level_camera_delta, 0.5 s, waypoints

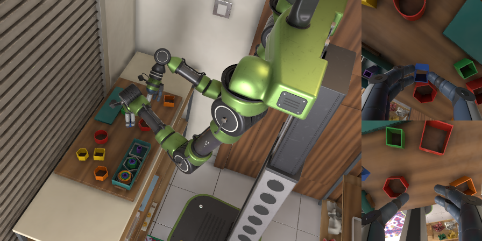R -2 1204 1156, 1 100 0, 44 0 90, 46, tips 0 -32 145, 12 31 147, -12 31 147. L -104 1229 1055, 1 100 -2, -20 2 98, 22, tips 0 19 145, 12 -20 146, -12 -20 146. Base. Camera 2162, 8 75 66, 99 -11 0

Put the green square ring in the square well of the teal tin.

R416518502502517500501t500500500i500500500m500500500 L552494389499555500485t500492497i500507498m500507498 B500500500
